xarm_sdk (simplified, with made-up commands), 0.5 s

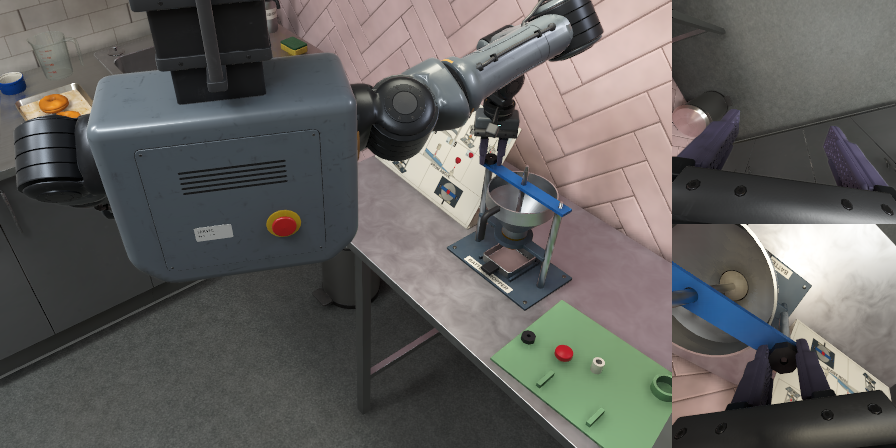R 417 -576 272, 0 0 -100, 31 95 0, 29. L 636 204 232, 0 0 -100, 0 100 0, 94. Base. Camera -749 -36 1159, 75 -10 -66, -17 -99 -3
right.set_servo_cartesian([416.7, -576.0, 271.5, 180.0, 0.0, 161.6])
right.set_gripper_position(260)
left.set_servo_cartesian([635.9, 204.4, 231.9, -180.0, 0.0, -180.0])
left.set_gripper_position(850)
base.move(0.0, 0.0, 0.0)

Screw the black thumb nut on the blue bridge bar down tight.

right.set_servo_cartesian([416.8, -576.1, 271.6, 180.0, 0.0, 150.4])
right.set_gripper_position(0)
left.set_servo_cartesian([635.8, 204.7, 232.0, -180.0, 0.0, -180.0])
base.move(0.1, 0.1, 0.0)
